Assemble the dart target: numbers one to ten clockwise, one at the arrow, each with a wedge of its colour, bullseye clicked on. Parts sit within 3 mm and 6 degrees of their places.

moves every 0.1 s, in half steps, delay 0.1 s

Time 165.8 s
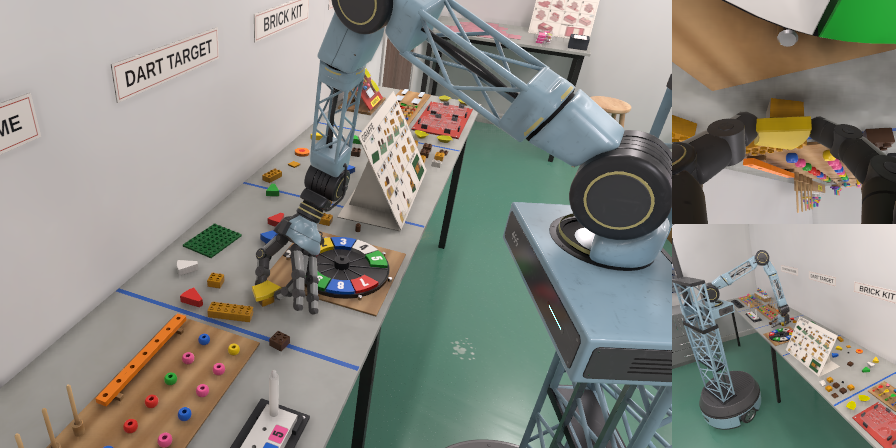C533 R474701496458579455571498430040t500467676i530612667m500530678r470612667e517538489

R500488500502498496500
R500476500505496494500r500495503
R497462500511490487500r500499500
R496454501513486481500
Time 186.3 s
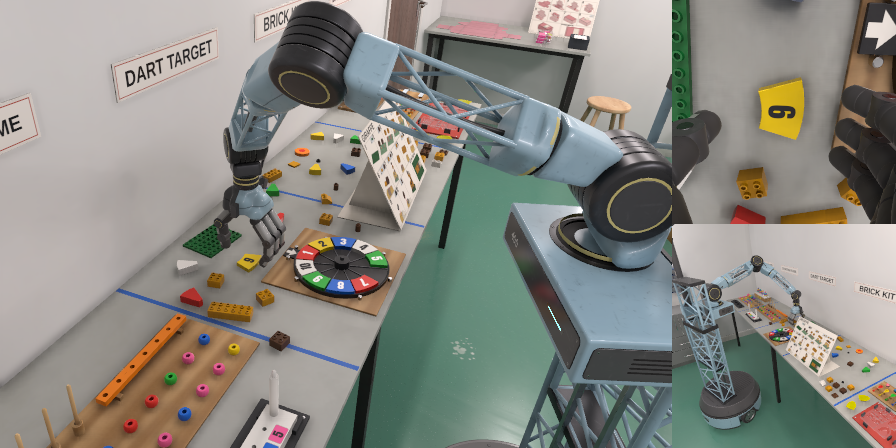C533 R457696527501600500593499463096t500434676i530554678m500554678r470553678e495555445

Rt500510500i500488500m500488500r500488500
Rt500510500i500495500m500495500r500495500
Rt500510500i500495500m500495500r500495500
Rt500510500i500496500m500496500r500497500
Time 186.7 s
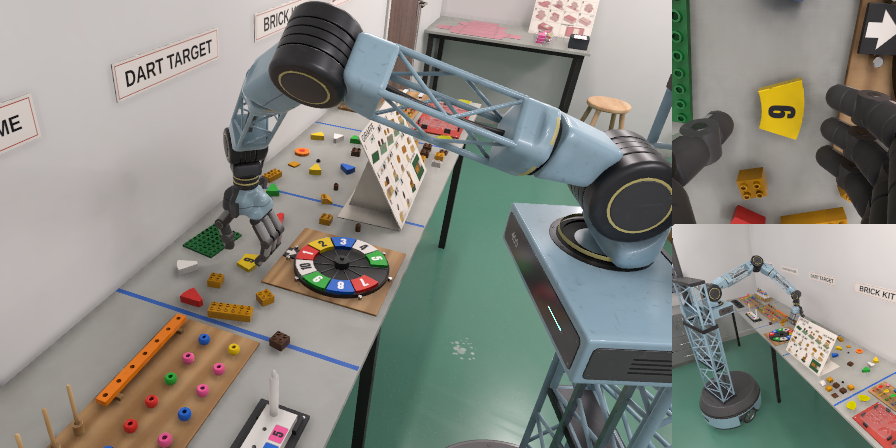C533 R457696527501600500593499463074t500445676i530543678m500543678r470542678e495555445

Rt500511500
Rt500502500i500499500m500498500
Rt500504500i500497500m500497500r500496500
Ri500499500m500499500r500499500
Rt500501500i500500501
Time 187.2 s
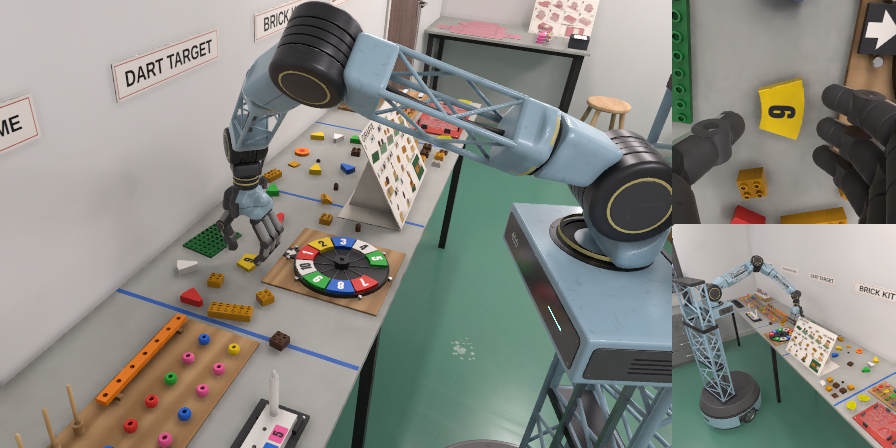C533 R457696527501600500593499463061t500454676i530539678m500538678r470538678e495555445

Rt500504500i500499500m500499500r500499500
Rt500501500i500501500m500501500r500501500
Ri500500499
R500508500t500502500i500501500
R500518500
R500530500498500501500
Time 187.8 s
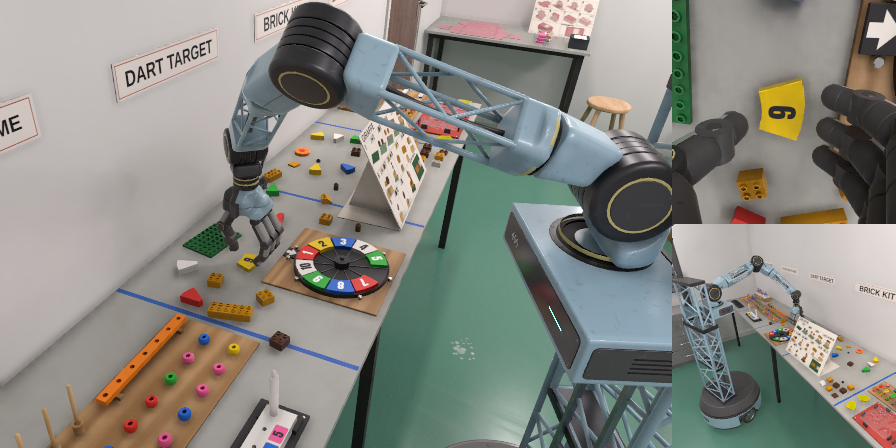C533 R457697527501600500593499463058t500457676i530539678m500539678r470539678e495556445

R500534500
R501530502
R500520500
hold
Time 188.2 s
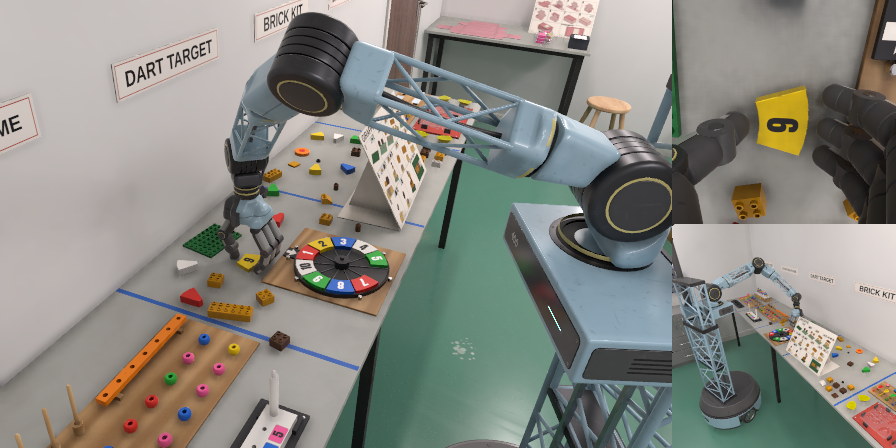C533 R457703527501600499593499463057t500458676i530539678m500539678r470539678e494559447

R502504499
hold
Rt500501500i500498500m500498500r500499500
Rt500505500i500495500m500495500r500495500
Rt500508500i500492500m500492500r500492500
Rt500512500i500489500m500490500r500489500
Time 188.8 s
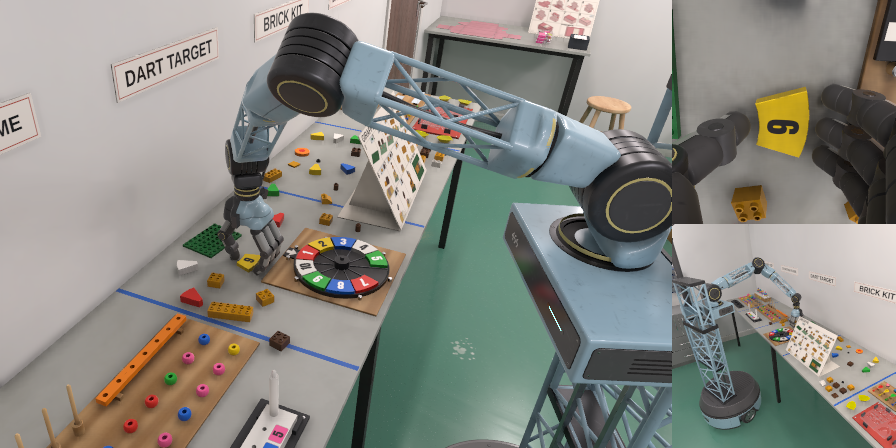C533 R457704527500600500593499463055t500459676i530538678m500537678r470538678e494560447

Rt500512500i500490500m500495500r500495500
Rt500505500i500495500m500495500r500495500
Rt500501500i500500499m500498500r500499500
Rt500503499i500500499m500496499r500499500
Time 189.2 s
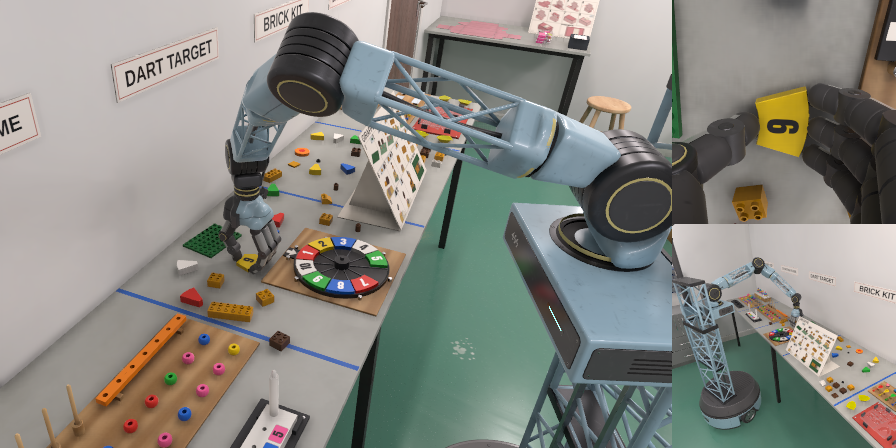C533 R457703527500600500593500463041t500467676i530528678m500531679r470529678e494560447

Rt500504499r500499500
Rt500506499i500498500m500495499r500498500
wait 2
R502494499
R504480499
R507456500m500495499
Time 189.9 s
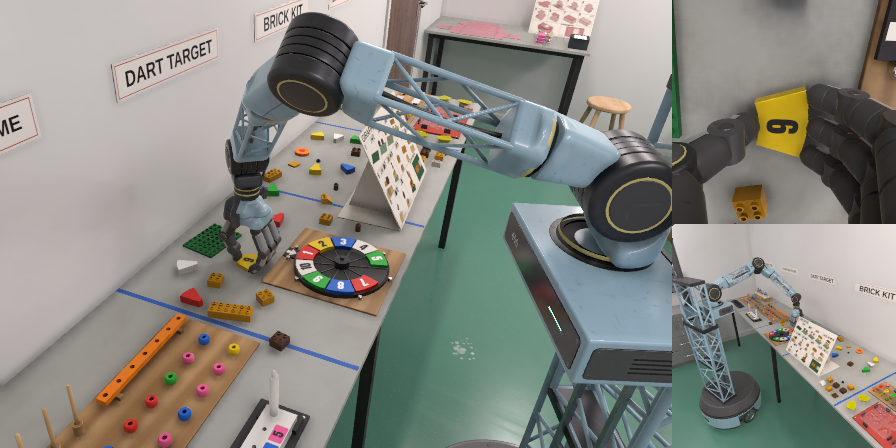C533 R457703527500600499593500463040t500467676i530527678m500530678r470527678e494559447

R516440498
R544440495499500498500e516446481
R577452490
R605468488
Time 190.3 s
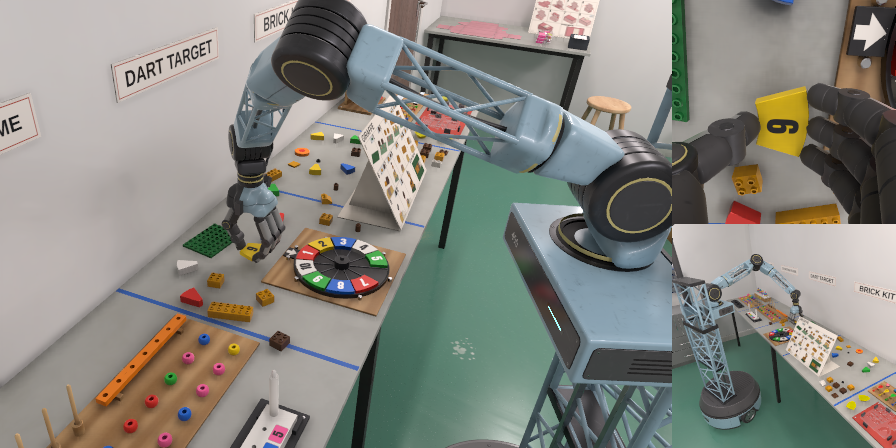C533 R461693527501600499593499463040t500467676i530527678m500530679r470527678e496551445

R619480487499498498500
R627492487499498496500
R625498485
R627498484498500497500e524458519
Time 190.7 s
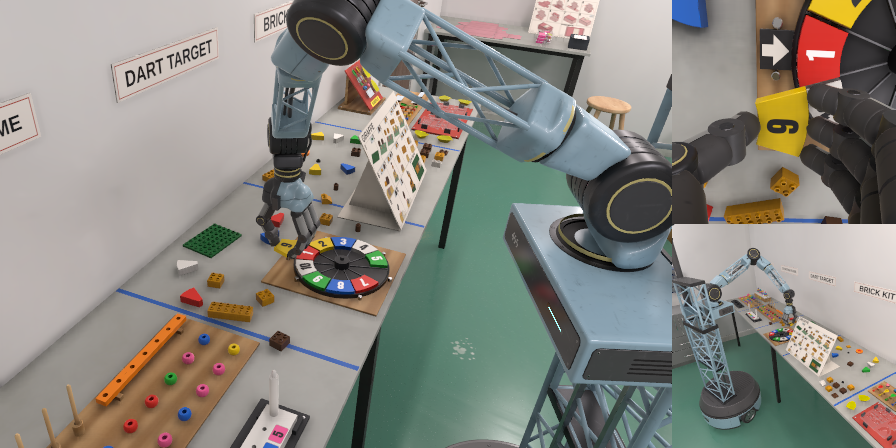C533 R484689524501600499593498464040t500467676i530527678m500530679r470527678e502538445

R628498485498500497500
R628500485
R627502487499500496500
R627506487498500497500
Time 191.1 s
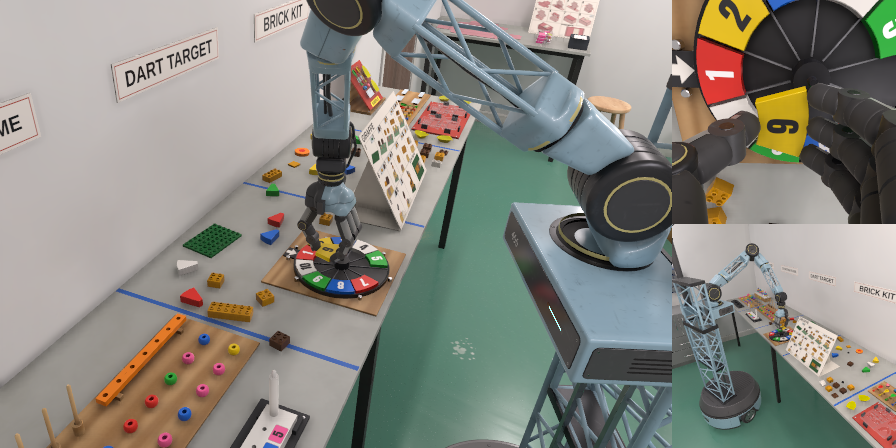C533 R509689521503600498593497464040t500467676i530527678m500530679r470527678e508528451

R619512487
R598526488
R570536491
R536536496
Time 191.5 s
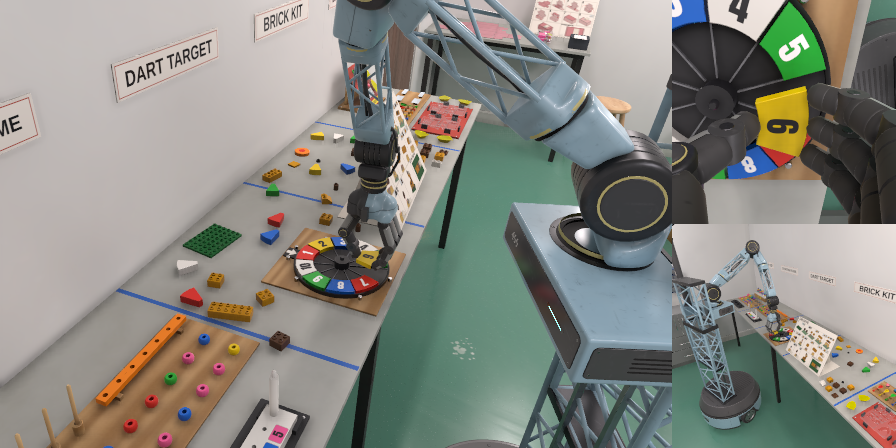C533 R533691518503600497593496464040t500467676i530527678m500530679r470527678e515523463

R513526498e488524511
R502514499500500497500e486518495
hold
hold
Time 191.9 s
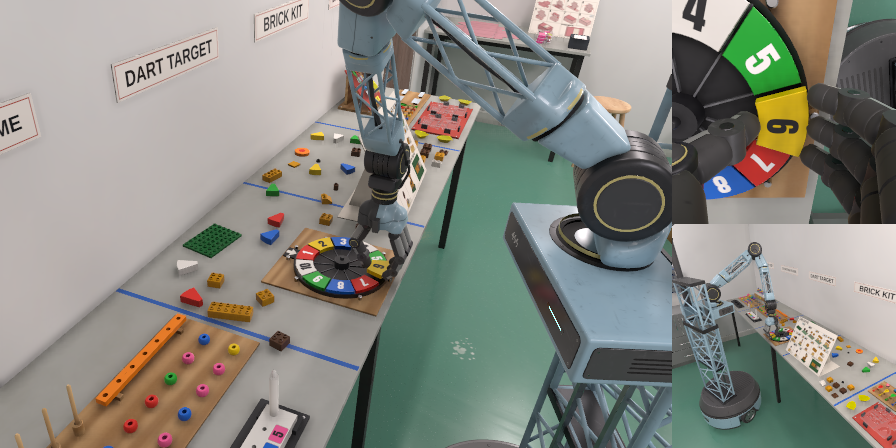C533 R538697517504600497593495464040t500467676i530527678m500530679r470527678e514526468

hold
hold
hold
R498502501
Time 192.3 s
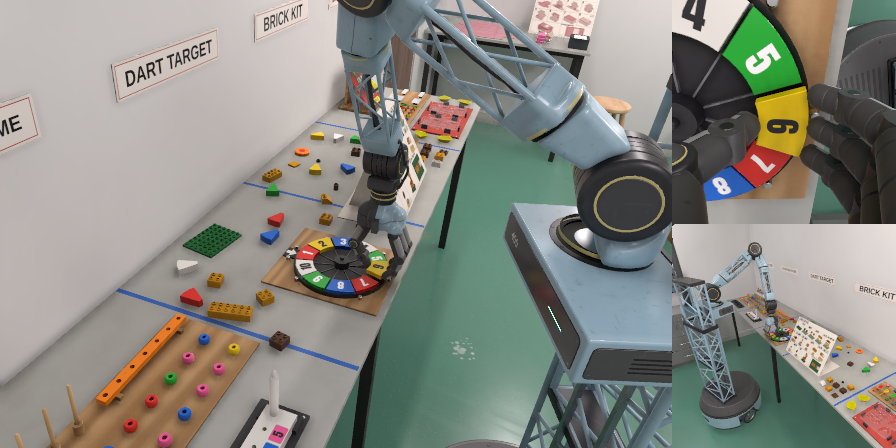C533 R538697517505600497593494464040t500467676i530527678m500530679r470527678e514526467

R497504500
R497508500
R499510498
R500510500
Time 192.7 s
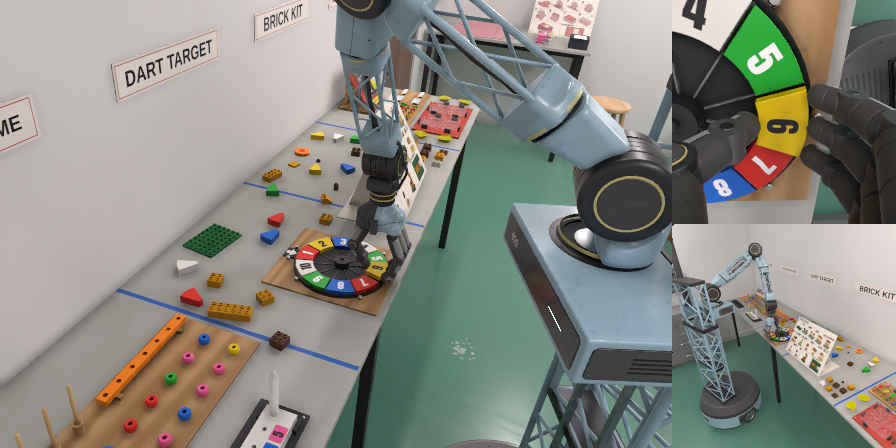C533 R537698517505600497593494464040t500467676i530527678m500530679r470527678e514527468

R500508500
hold
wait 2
R499500498
hold
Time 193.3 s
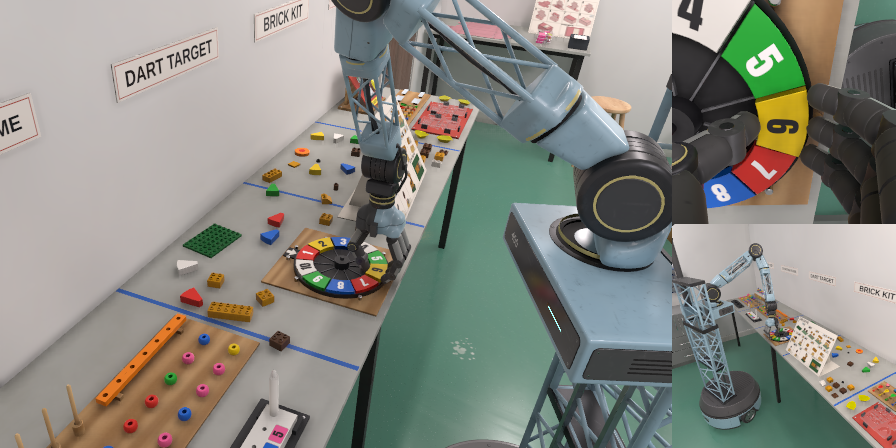C533 R537700517505600497593494464040t500467676i530527678m500530679r470527678e513528469

R500500497499502498500
hold
R500500500
hold
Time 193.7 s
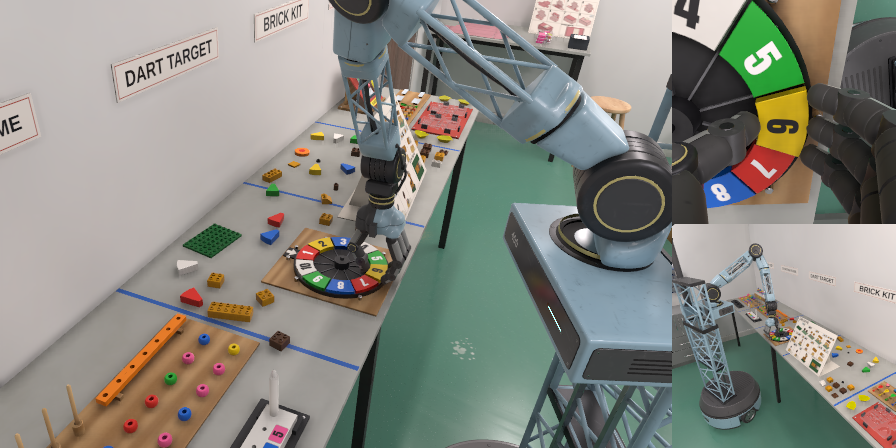C533 R537700517506600497593494463040t500467676i530527678m500530679r470527678e513529468

hold
R500500500500498500500
R501500502500496500500
hold
hold
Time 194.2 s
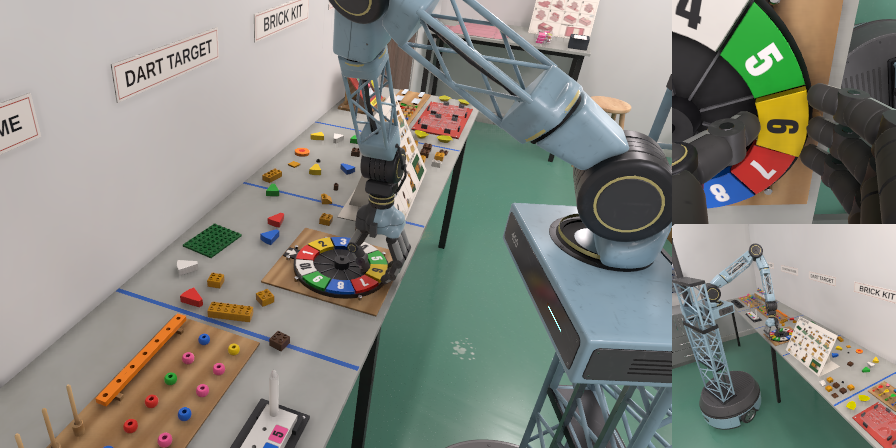C533 R538700517506600497593493465040t500467676i530527678m500530679r470527678e513529468

hold
Rt500504499m500496499
Rt500501500m500499500
Rt500499500i500501500m500501500r500501500
hold
Rt500499500i500502500m500501500r500502500
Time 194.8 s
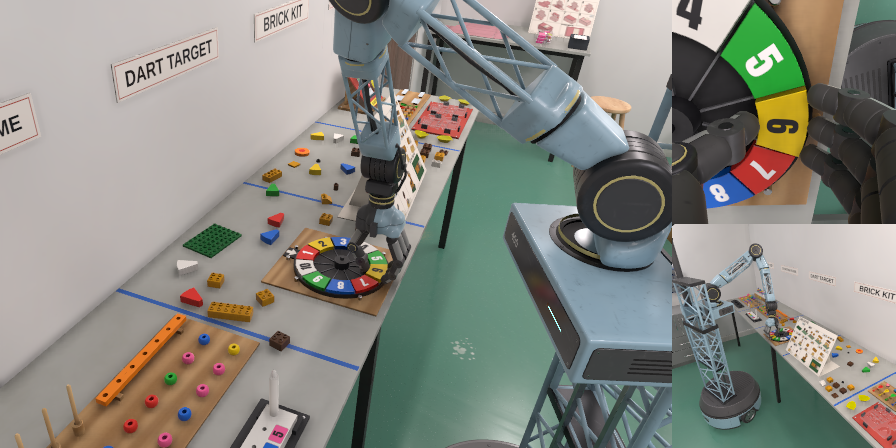C533 R538700517506600497593493465042t500466676i530528678m500531679r470528678e513529468

Rt500499500m500501500r500502500
Rt500497500i500504500m500503500r500504500
Ri500504500r500504500
Rt500498500i500504500r500504500
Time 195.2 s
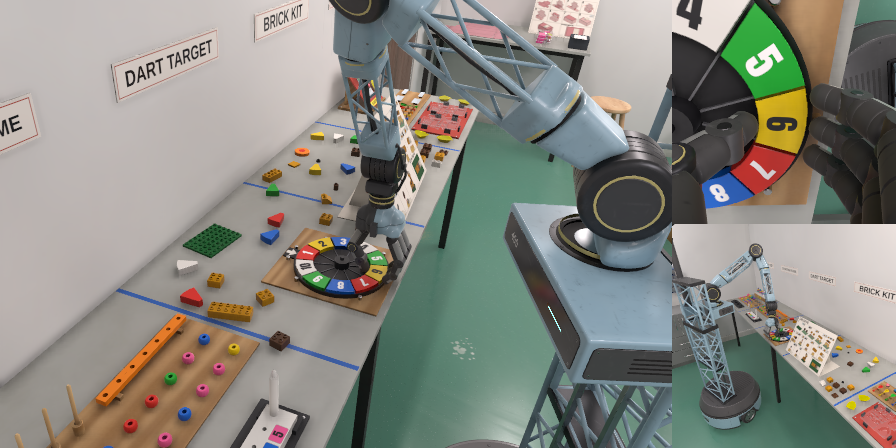C533 R538700517506600497593493465045t500465676i530530678m500533679r470530678e513529468

hold
R500498500i500502500m500500499
R500490500t500497499i500504500m500503499r500504499
R500478500r500504500
R500462500r500503500
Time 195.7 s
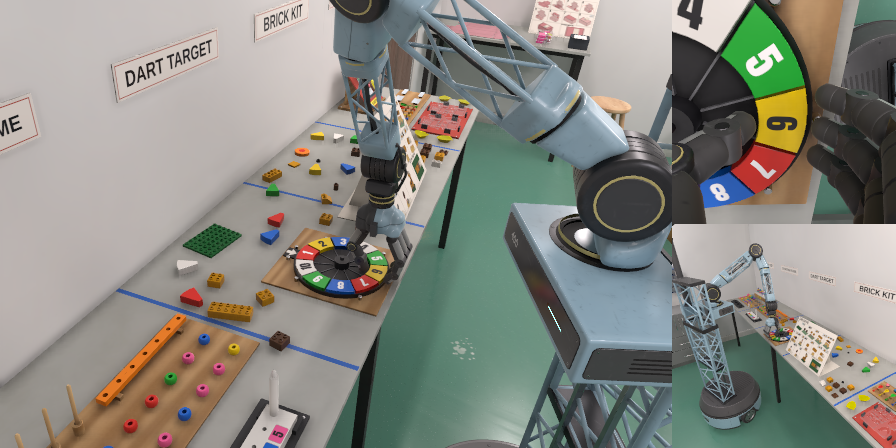C533 R538699517506600497593493465048t500463676i530534678m500535678r470534678e513528468

R500454500t500499500m500501500
R500456500
R502468499
R501482502
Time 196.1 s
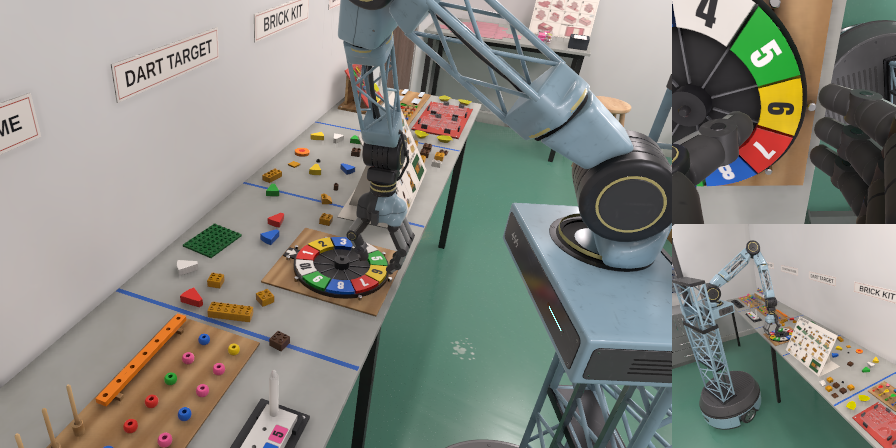C533 R537691517505600497593494465053t500461676i530537678m500537678r470537678e516522463

hold
hold
hold
hold
Rt500498501i500505501m500503501r500505501
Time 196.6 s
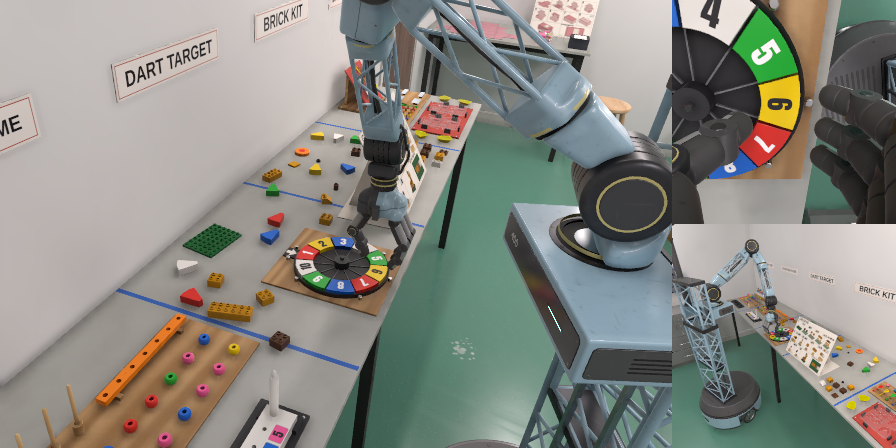C533 R538689517506600497593494465053t500461676i530537678m500537678r470537678e516521462

Rt500485505i500523503m500515504r500521502
Rt500465505i500556497m500534504r500555498
Rt500454501i500573484m500540501r500572486
Rt500461496i500554484m500537496r500563477
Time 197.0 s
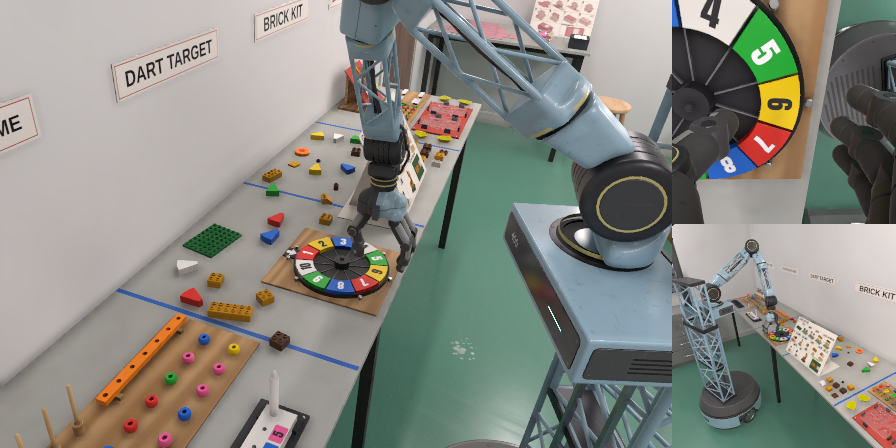C533 R538689517506600497593494465097t500440681i530574680m500560683r470573681e516521462

Rt500478495i500532484m500523495r500536480
Rt500487495i500517488m500512497
Rr500507494
Rt500496499
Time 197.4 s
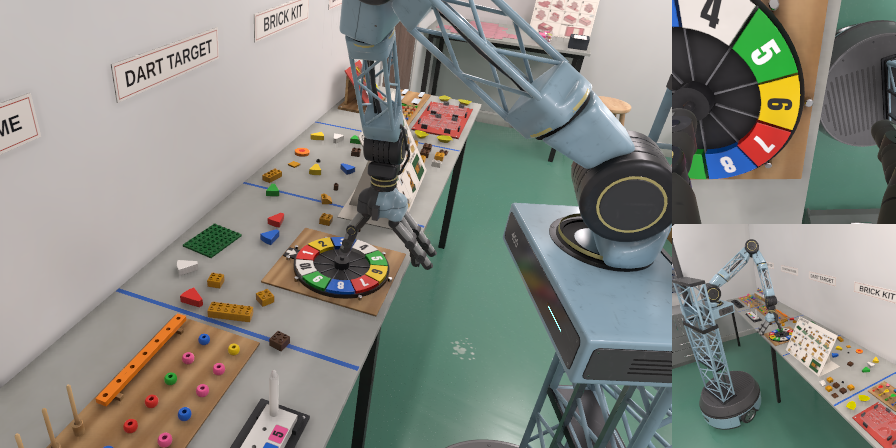C533 R538689517506600497593494465152t500410677i530621660m500590678r470623659e516521462

R495500504500494500500t500502500m500496500
R487500509500486500500t500507500m500492500
R473500520500472500500t500510500m500490500
R459500532500456500500t500510499m500490499
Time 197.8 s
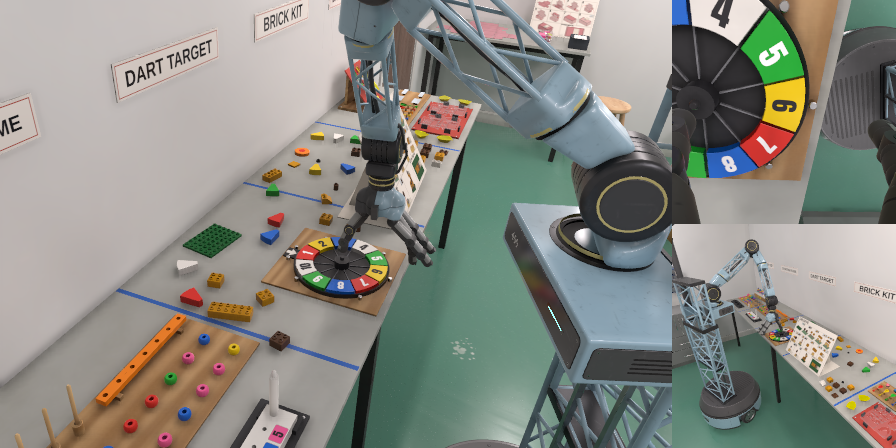C533 R536689518506600497595493471148t500412677i530622659m500584679r470624657e516521462

R448500543501442502500t500509499m500490499
R441500548501434502500t500508500m500489500e495512511
R436500552500430503500t500507500m500489500e495512514
R435500553500428503500t500507499m500489500e497512520
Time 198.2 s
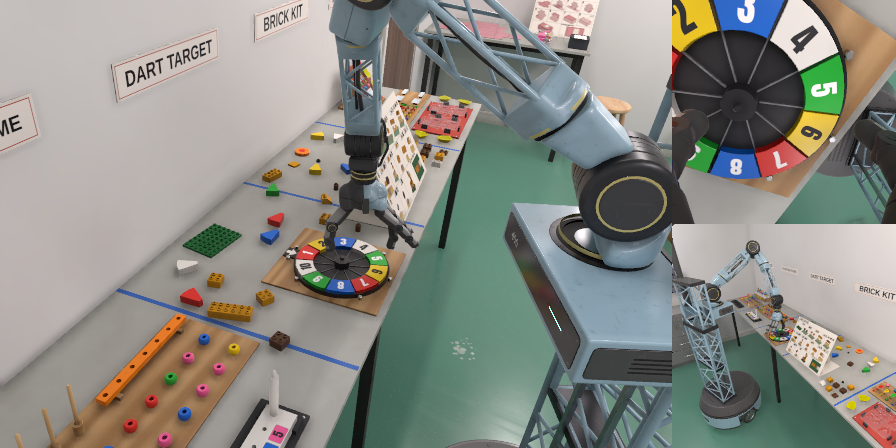C533 R525689527506600500599494512125t500423676i530623659m500571678r470625657e515523463

R436500554501428502500t500507499m500489500e503510528
R436500554501428502500t500507499m500489500e504510529
R433498551501428502500t500508500m500488500
R435498553500428503500t500509500m500488500
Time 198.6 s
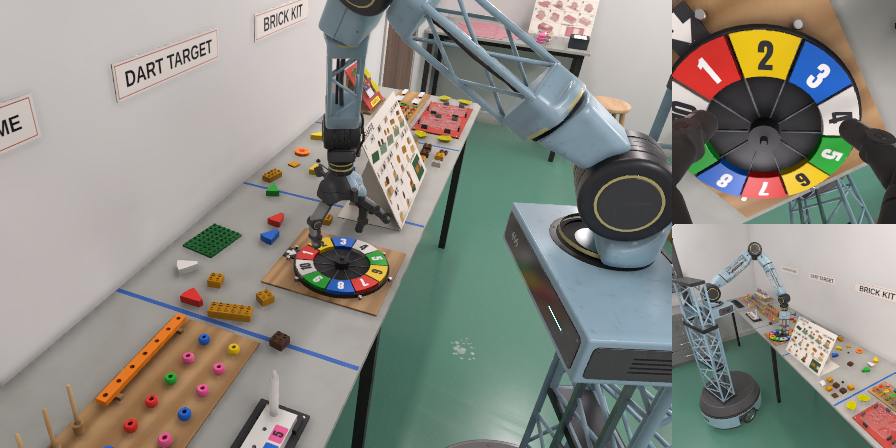C533 R512689538505600503580494559103t500431676i530623659m500558678r470625657e514526468

R436500552500428503500t500509500m500488496
R437500553500430503500t500510500m500489491
R436500552500430503500t500509500m500489487
R435498553500428503500t500510500m500494491
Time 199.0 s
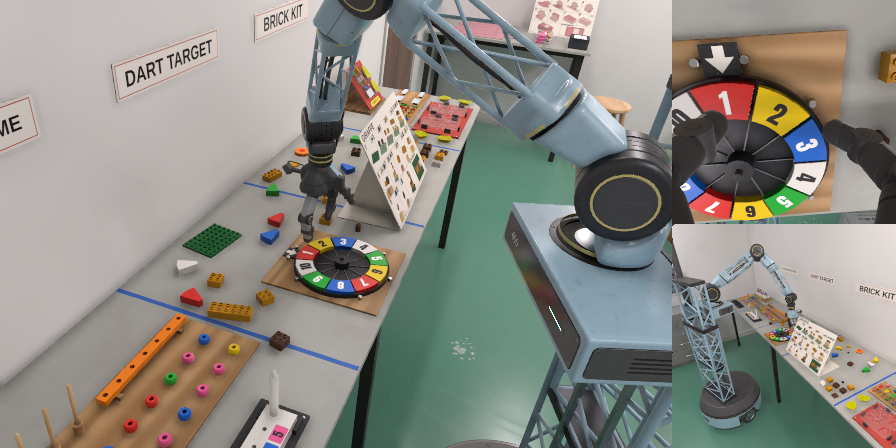C533 R499689549503600504541495591078t500441676i530623659m500542672r470625657e516529475

R436498554501428502500t500509500m500496493
R436500554500430503500t500510495m500497494
R435502553500430503500t500511490
R436502554500428503500t500511485
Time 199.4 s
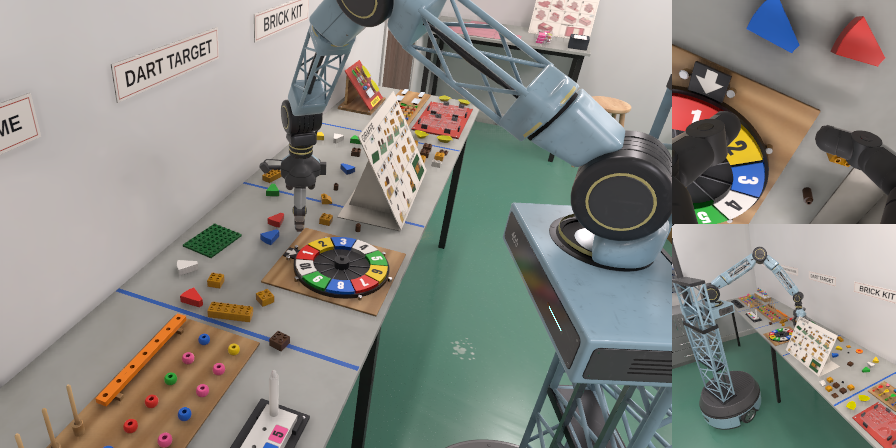C533 R486689560501600504491496600060t500452674i530623659m500535661r470625657e518534484

R436506554500428503500t500510488m500499499
R437514553500428503500t500505500i500500499m500496499r500496504
R445528547500440503500t500496504i500502498m500499500r500500501
R462546533500458503500t500498499m500501500
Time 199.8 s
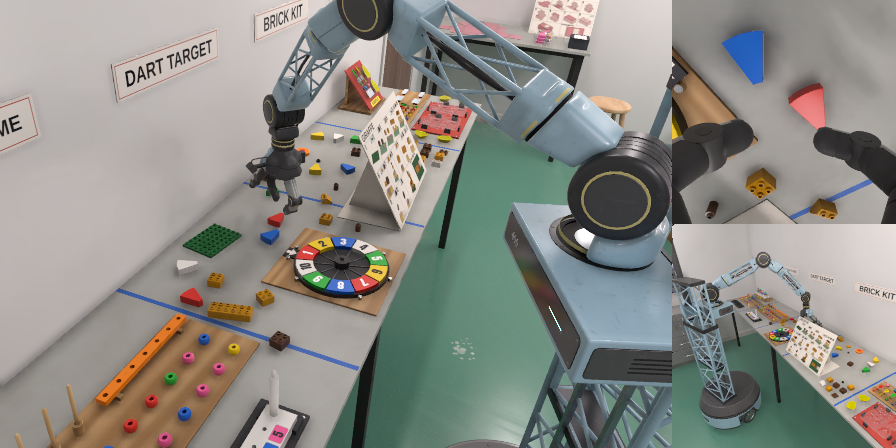C533 R473690571498600503443496582046t500463663i530621660m500533660r470624658e520542496

R477552517501476502500t500501496m500501500r500501499
R492546506t500502498i500501499m500497499r500498501
R497528500501498502500t500502496i500503497m500501500r500502498
Ri500505496r500504496
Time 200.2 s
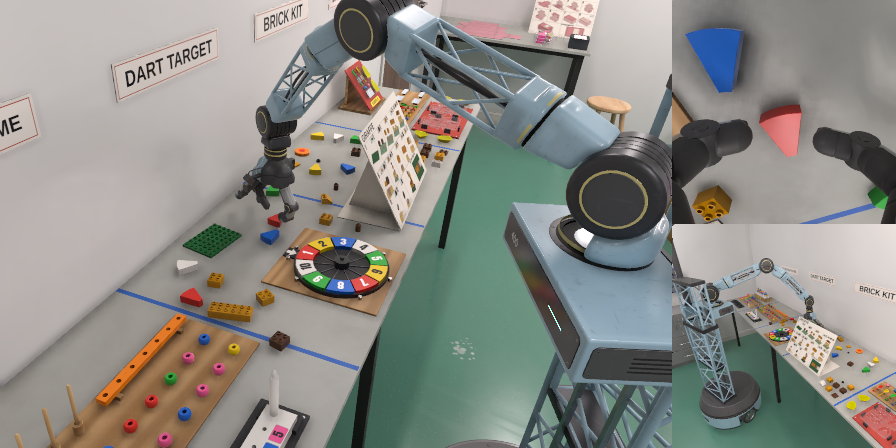C533 R469700575498600503431496573046t500463661i530620661m500532659r470620661e520553502

Ri500505496m500502501r500503497
Ri500504496r500505496
Ri500501499r500503497
R500502500i500501499
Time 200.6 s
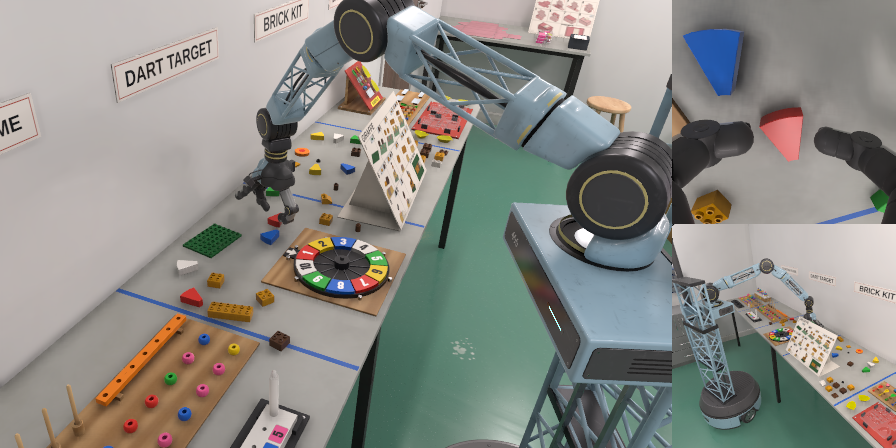C533 R469701575497600503431496573047t500464658i530623658m500534660r470621660e520554502

R502506499i500503497r500504496
R504512499
R504516499
R503518500
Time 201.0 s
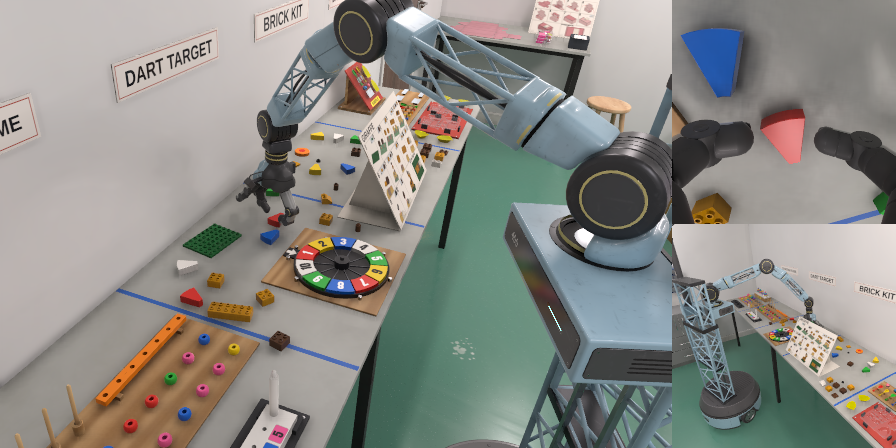C533 R469702574497600503431496573047t500464658i530622659m500534660r470621661e520554503

R500516500
R500510500
R500504500
hold
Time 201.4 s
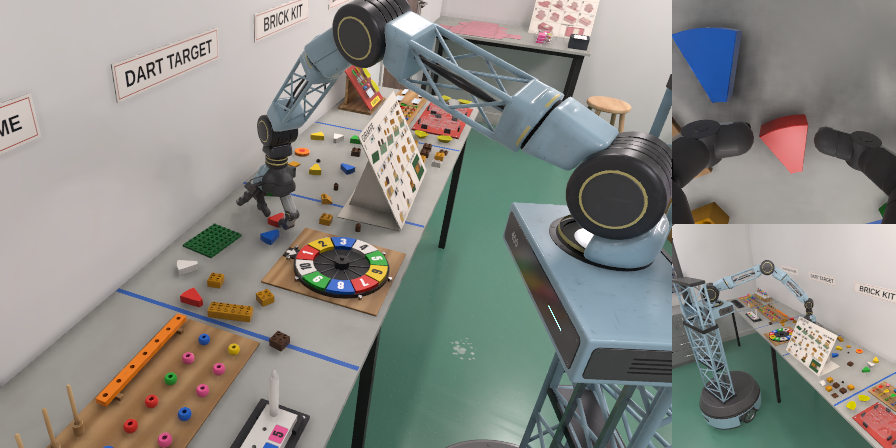C533 R469705575497600503431496573047t500464658i530622659m500534660r470621661e519556503

Rt500502500i500503498m500496500r500504496
Rt500506500m500493500
Rt500509500m500490500
Rt500506500m500495500
Rt500504500m500495500
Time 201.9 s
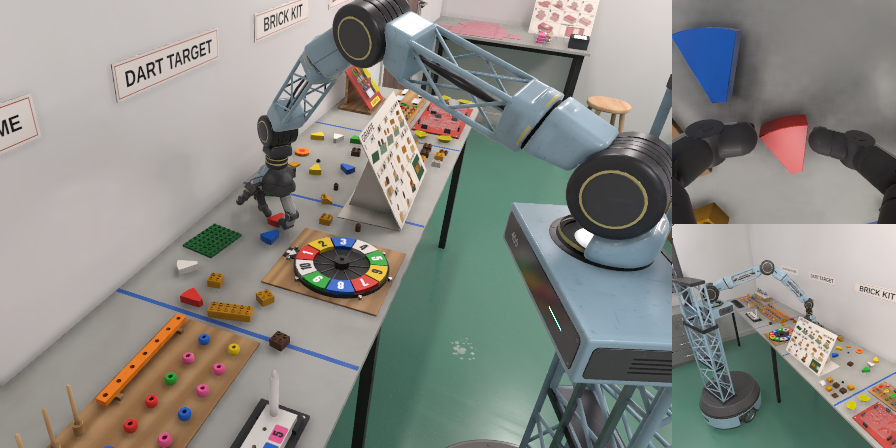C533 R469705575497600503431496573036t500468658i530624657m500528660r470620661e519557503

Rt500499500i500500501m500498499r500504496
Rt500500499i500494505m500496498r500501499
Ri500493506r500498502
Rt500503499i500492506m500495499r500497502
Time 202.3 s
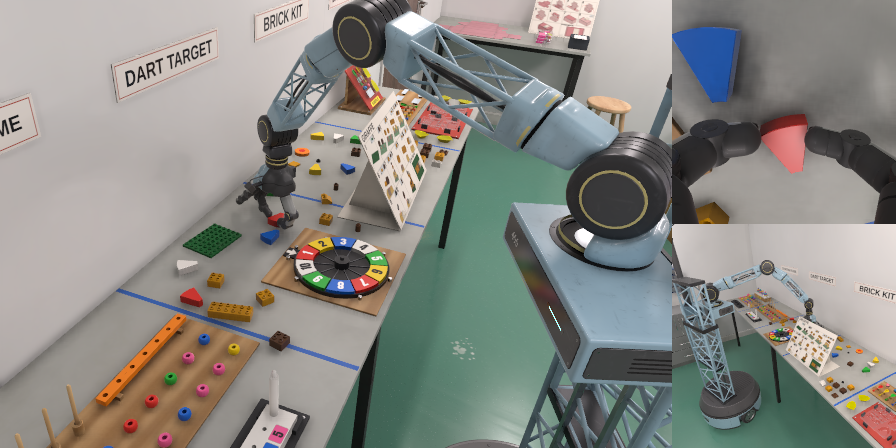C533 R469705575497600503431496573033t500470658i530624658m500526660r470619662e519557503

Ri500497502m500496499r500497502
hold
Ri500502498r500494504
Rr500494504
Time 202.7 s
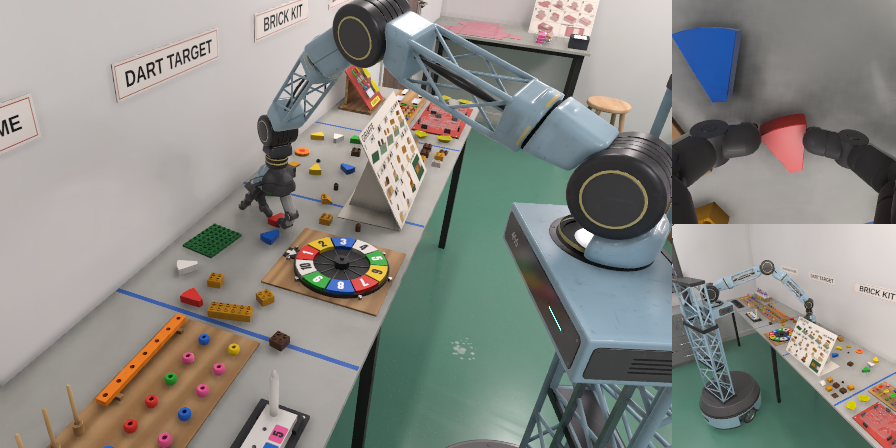C533 R469705575497600503431496573032t500470658i530610669m500525660r470615665e519556503

R502500499r500494504
R502490499r500495503
R502476499
R500452497501502502500t500503499r500497502
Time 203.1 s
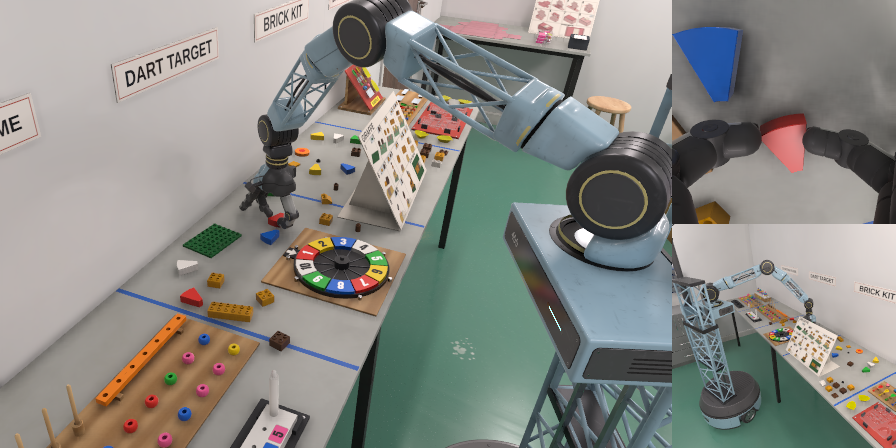C533 R469704574497600503431496573031t500470658i530608670m500525660r470609669e519556503

R506438491501510502500e502450476
R520436470500530500500
R538448447500550497500
R549464432500564497500
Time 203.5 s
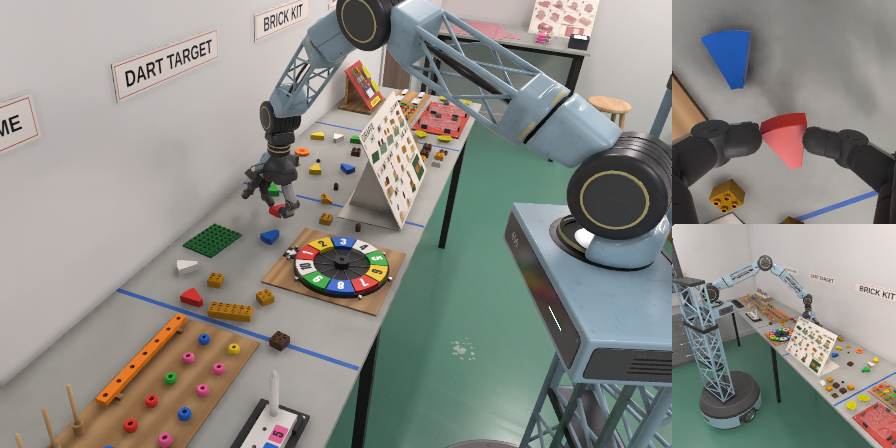C533 R471694572496600504438495579031t500471658i530608670m500525660r470606671e520546498

R554480425500572497500
R556494424500574497500
R554498425500574497500
R556500424502572496500
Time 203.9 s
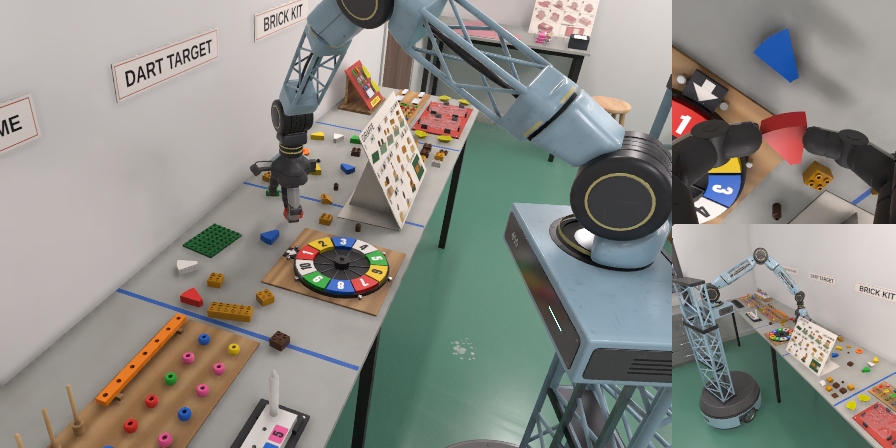C533 R481689558499600505482494598031t500471658i530608670m500525660r470606671e518534485

R554500425499572496500
R553504424499572496500
R553508427499572496500
R549522435499564496500
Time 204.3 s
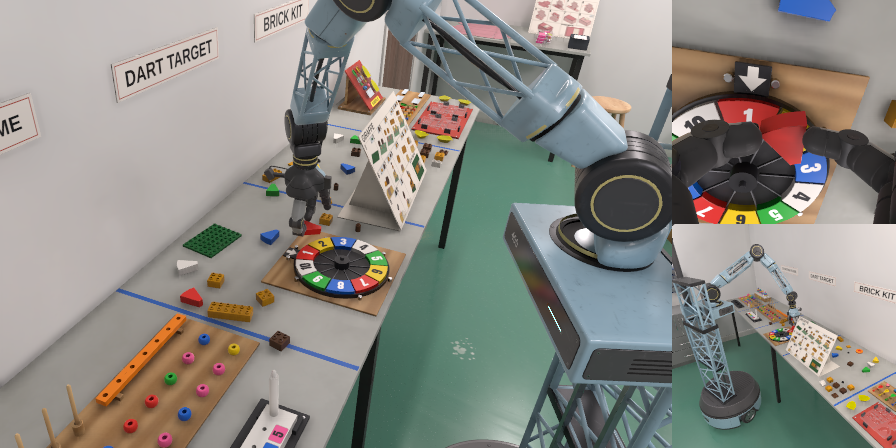C533 R492689542503600505533494594031t500471658i530608670m500525660r470606671e514529471

R539532449499550496500
R523534471499530498500e481522484
R508528487e486520495
Re492514503
